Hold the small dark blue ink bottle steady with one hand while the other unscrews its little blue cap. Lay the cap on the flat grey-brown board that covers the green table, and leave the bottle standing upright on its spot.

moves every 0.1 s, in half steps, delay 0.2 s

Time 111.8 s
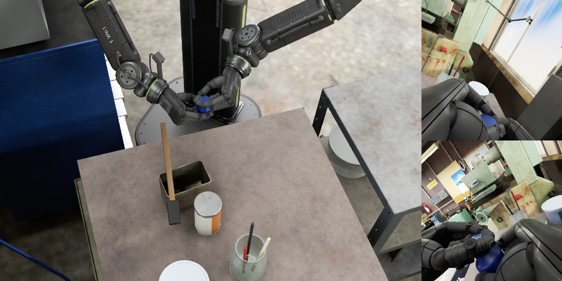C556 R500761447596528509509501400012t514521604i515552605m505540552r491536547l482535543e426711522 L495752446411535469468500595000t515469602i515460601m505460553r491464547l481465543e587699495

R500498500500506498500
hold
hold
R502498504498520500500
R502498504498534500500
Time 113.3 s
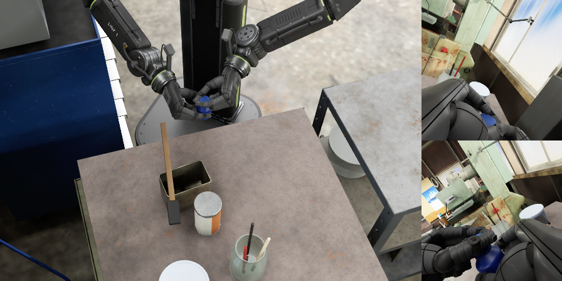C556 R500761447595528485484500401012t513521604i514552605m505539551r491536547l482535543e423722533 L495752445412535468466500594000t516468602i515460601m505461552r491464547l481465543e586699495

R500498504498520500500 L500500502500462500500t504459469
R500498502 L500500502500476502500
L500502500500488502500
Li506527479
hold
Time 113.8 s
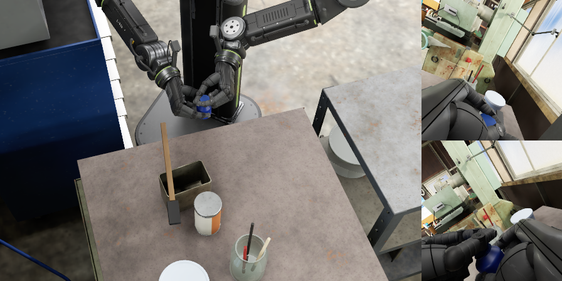C556 R500761447592528472471500404012t513521604i515552605m505539551r491536547l482535543e428729541 L495752445423535447444501583000t516468602i515460601m505461552r491464547l481465543e582707497

hold
Rt504546471i506463476l500500499 L504500506500504500500t502466479i504521485m500501501
Rt503541478i505468483 L506498508500508500500t500487495i501508496m500500501
Rt501535484i503475488 L510498508500518502500t500501500i500500501
Rt500532487i503479491 L514498508500530502500i500501500
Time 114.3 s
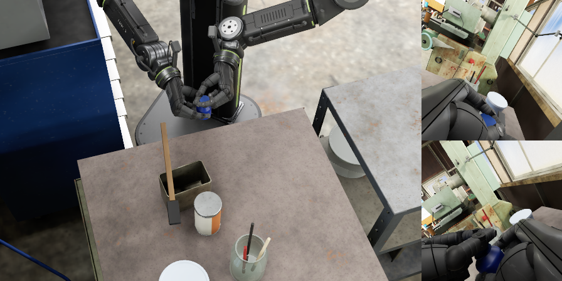C556 R500761447592528472471500404012t513521604i515552605m505539551r491536547l482535543e429729542 L495752445424535446442500582000t516468602i515460601m505461552r491464547l481465543e582708497

Rt499530489i502482493 L518498509500540502500i501501499
Rt500528490i502484494 L522496509500546500500i501503498
Rt502527491i503486495 L524494507500546500500t499501500i500498500r500500501l500500501
Rt503526492i502487495 L524494503500546500500t498502500i499496501m500500501
Rt504525492i502488495 L520494499500548500500t497509501i498486502m500501503r500501504l501501503
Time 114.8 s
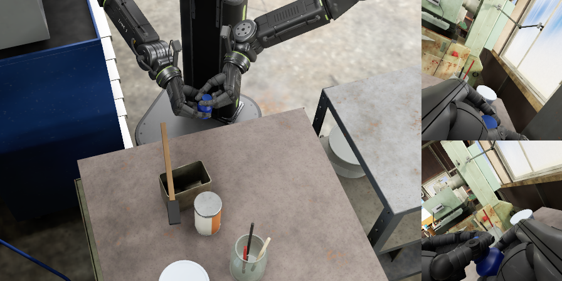C556 R500761447592528472471499404013t509519604i513551605m505539551r491536547l481535542e429729542 L497751446414534463461500592001t516472603i515457602m505461553r491464547l481465543e587700496

Rt505525493i502488496 L518496497500550500500t497504500i498489501r500500503l500501502
Rt505524493 L516496495500550500500t497509500i498483501m500502504r500502505l501502504
Rt502523493i502488496 L512498494500550498500t497504500i499493501m500500503r500500503l500500503
L508498494500546492500t498509500i500493501m500501506
L504498494499542484500t500508500i500493500r500500502l500500501
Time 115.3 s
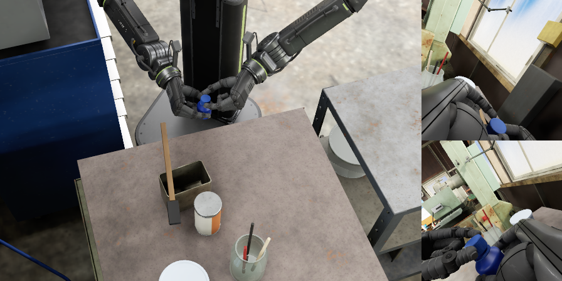C556 R500761447592528472470500404013t512520604i514552605m505539551r491536547l481535542e429729542 L500750447406533491491500600015t514480604i513444604m505462555r491464550l481466545e591690495

L500496492497542478500l500500501
L498496492495542476500
L498496494493542476500l501500501
L498496496491540478500t500500501r500501501
L496496496491540478500
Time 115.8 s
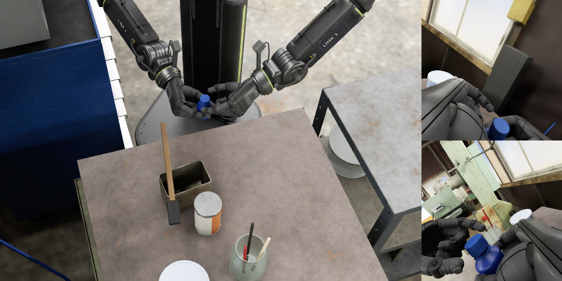C556 R500761447592528472471500404013t513520604i514552605m505539551r491536547l481535542e429729542 L501750446413542524527500596031t512491604i512431605m505463562r491465554l481466548e590685491

L496494498491540480500
L494494498489540480500l500501501
L496496498487542478500
L494496498485542479500
L494496498485540481500
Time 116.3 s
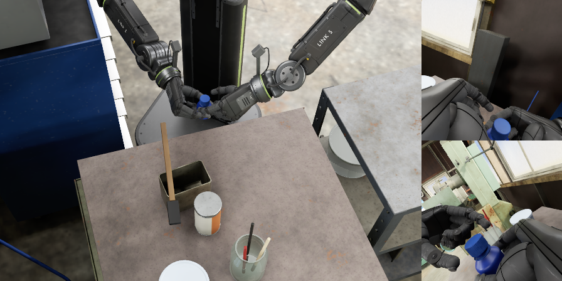C556 R500761447592528472471500404013t513520604i514552605m505539551r491536547l481535542e429729542 L500750446430557544554501584031t512491605i512430605m505463562r492466555l482467549e587680484

L494494500485540483500
Rt501522493i501488496 L492494502483540483500
L494494502481540483500
L492496502481542485500
L494496502480542487500e469490473
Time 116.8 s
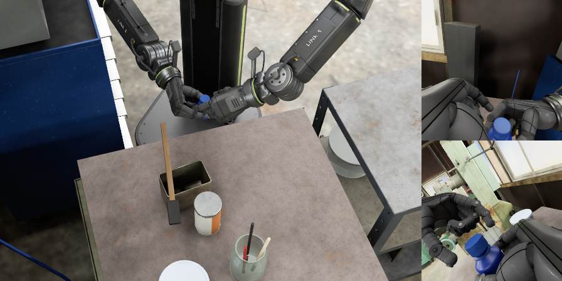C556 R500761447592528472471500404013t513520604i514552605m505539551r491536547l481535542e429729542 L500749445454571554576500565031t512491605i512430605m505463562r492466555l482467550e581678478

L494496502480540489500
L494496504480540491500
L494496504478538491500
L494496506478540493500
L494496506476542493500
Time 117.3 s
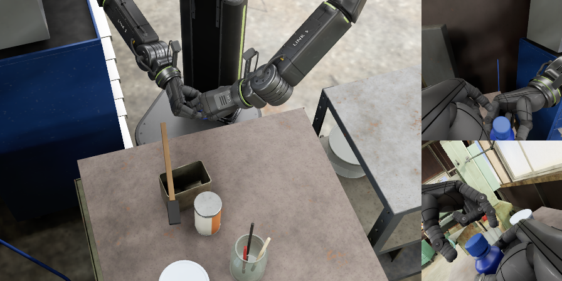C556 R500761447592528472471500404013t514520604i514552605m505539551r491536547l481535542e429729542 L499749445475581554591500542031t512491605i512430605m505463562r492466555l482467550e576676473

L494496506476542495500
L494498508476540497500
L496500508476540499500
L498500510476542499500t500498500i500503501
L498500510478542501500i500504500
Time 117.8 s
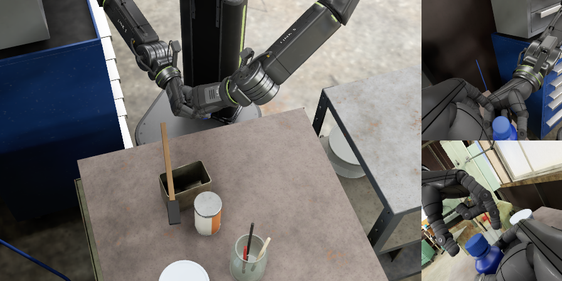C556 R500761447592528472471500404013t514520604i514552605m505539551r491536547l481535542e429729542 L498749446496591542600500510031t512491605i512430605m505463562r492466555l482467550e572674470

L500502508476538501500t501492499i501509500m500501499r500500498l501500499
L500502508470526503500t500497500i500503500m500501501r500500501l501500500
L502502510462512505500t500497500i500503500r500500501
L504502512458504509500t500492499i500509499m500500499r500500499l500500499
R502498504500502500500 L504502512460500509500t500500499i500501500m500499500r500499500l500500501
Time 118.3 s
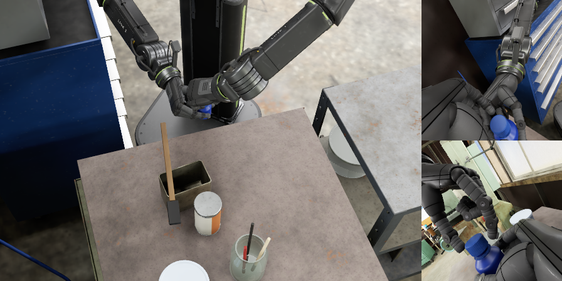C556 R500761447592528472471500404013t514520604i514552605m505539551r491536547l481535542e429729542 L498750446505597525598500482022t513486604i513437605m505464562r492466555l482467549e570674469

L502502510472500507500t500493499i500507499m500500499r500500499l500499500
R500500502 Lt500501500i500497500m500500501r500500501l500500501
hold
Li500496501
hold
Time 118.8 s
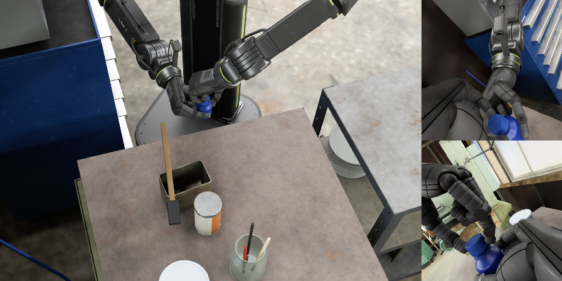C556 R500761447592528471470500405013t514520604i514552605m505539551r491536547l481535542e430729543 L498750447500600500598500480015t513481604i513442605m505464561r492466555l482467550e576672473

hold
hold
hold
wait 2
Rt500520494i500489496 L502500504t500499500i500503499
Rt500519494i500490496 Lt500494500i500508499m500500499r500500499l500500499e496494496
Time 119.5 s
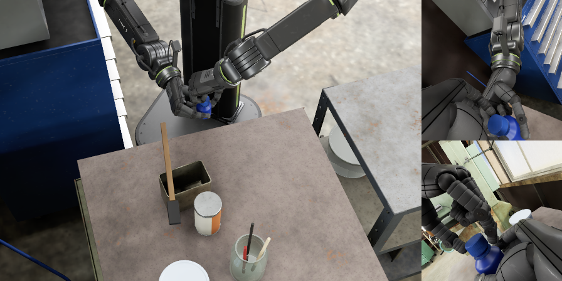C556 R500761447592528471470500405013t514520604i514552605m505539551r491536547l481535542e430729543 L498750447500600500598500480019t513482604i513438606m505464562r492466556l482467550e577672473

Rt500519495i500490497 Lt500499500i500502499m500499500r500499500l501500500
Rt500518495 Lt500495499i500505499m500500499r500500499l500500499
Rt499518495i501491497 Lt500501500i500498500m500500501r500500501l500500501
hold
Rt499517495
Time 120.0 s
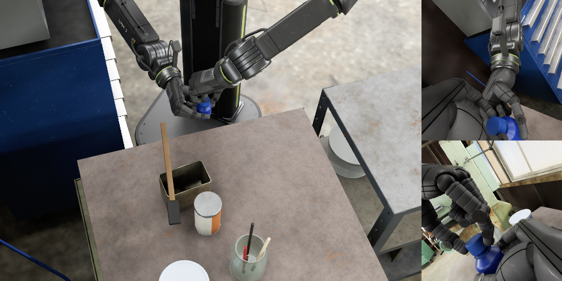C556 R500761447592528471470500405013t514520604i513553605m505539551r491536547l481535542e429730543 L498750447500600500598500480012t513479604i513443604m505463562r492466555l482467550e576671473

Li500499501
Lt500496501i500503501
Ll500500499
Lt500496500i500505500
Lt500499500i500506500
Lt500497499i500503499
Rt498517495i502491497 Lt500493498i500507498m500500499r500500499
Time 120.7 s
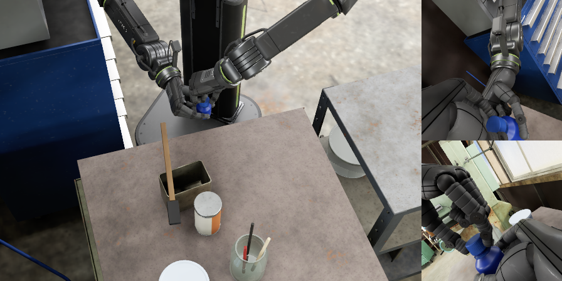C556 R500761447592527471470500405013t514520604i513553605m505539551r491536547l481535542e429730543 L498750447500600500598500480011t513477605i513443606m505464562r492466556l482467550e576671473

Lt500489497i501510497m500500497r500500497l501500498
hold
Lm500500497
Lm500500497r500500498l501500498
Lt501490498r500500498
hold
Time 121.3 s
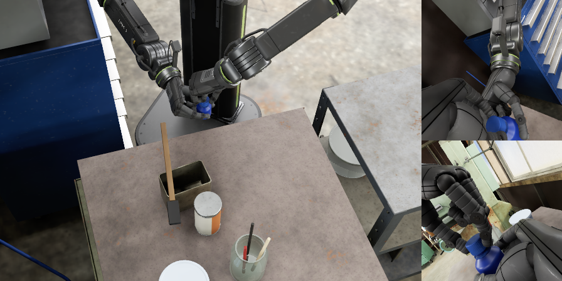C556 R500761447592528471470500405013t514520604i514553605m505539551r491536547l481535542e429730542 L498750447500600500598500480009t513476604i512445606m505463559r492466553l482467548e576671473

Lm500500497r500500498l500500498
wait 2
Lt500495499i501505499m499500500
Lt500501500i500501500m500500502r500500501l500500501
Li500499500
Lt500502500i500498500
Lt500502500i500498500
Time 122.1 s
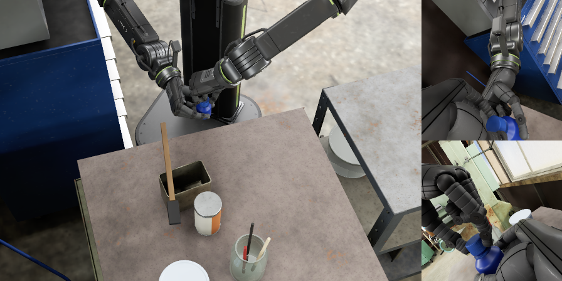C556 R500761447592528471470500405013t514520604i514553605m505539551r491536547l481535542e429730542 L498750447500600500598500480011t513477605i513444606m505463556r492467551l482467545e576671473

Lt500503500i500498500
Lt500502500
Rt497517495 Lm500500502r500500502l500500501
Lm500501503r500500503l500500502
Lm500501503l500500503
Lm500501503
